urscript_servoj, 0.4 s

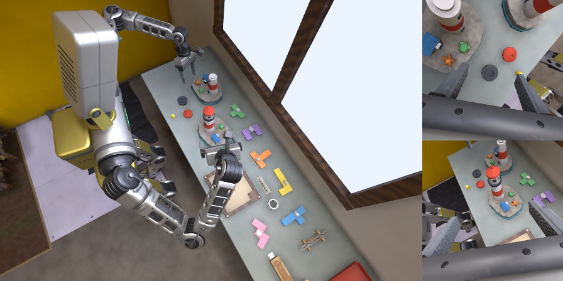R joints 43 46 -11 117 -78 97 -27, 391 -166 360, 10 73 -67, 99 -14 0, 110. L joints 85 72 -94 107 -76 70 -19, 410 275 189, 2 -37 -93, -76 -60 22, 75. Torso joints 439. Base. Camera 253 -471 1175, 13 36 -92, 94 -34 0
servoj([0.7473, 0.8032, -0.1888, 2.0370, -1.3537, 1.6928, -0.4697]) # right
rq_move(0) # right
servoj([1.4877, 1.2538, -1.6360, 1.8594, -1.3217, 1.2206, -0.3327]) # left
rq_move(82) # left
set_torso([0.439])
set_base([0.000, 0.000, 0.0000])

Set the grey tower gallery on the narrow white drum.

servoj([0.7511, 0.8031, -0.1894, 2.0361, -1.3527, 1.6942, -0.4677]) # right
servoj([1.4945, 1.2629, -1.7438, 1.9882, -1.4917, 1.1789, 0.1056]) # left
set_torso([0.438])
set_base([0.000, 0.000, -0.0001])
